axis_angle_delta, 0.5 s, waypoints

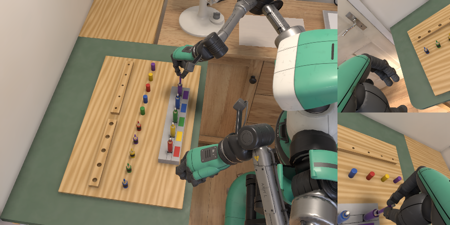R 487 -200 149, 6 -3 -100, 87 -49 6, 0, tips 16 36 125, 17 53 126, 6 45 66, -10 41 59, -22 41 54. L 381 248 280, 0 -1 -100, -99 -15 1, 42, tips 15 -18 124, 23 -75 125, 6 -75 125, -10 -40 66, -21 -39 59. Base. Camera 387 698 1121, 9 -59 -80, -99 -15 0

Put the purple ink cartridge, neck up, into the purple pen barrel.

right position: 0.1 0.0 -0.6; thumb: 0.2 0.8 -0.2; index: 0.1 -0.6 -0.2; middle: 0.0 0.0 0.0; ring: 0.0 0.0 0.0; little: 0.1 -0.1 0.1
left position: 0.0 0.0 0.0; thumb: 0.0 0.1 0.0; index: 0.0 0.0 0.0; middle: 0.0 0.0 0.0; ring: 0.0 0.0 0.0; little: 0.0 0.0 0.0
base: 0.0 0.0 0.0
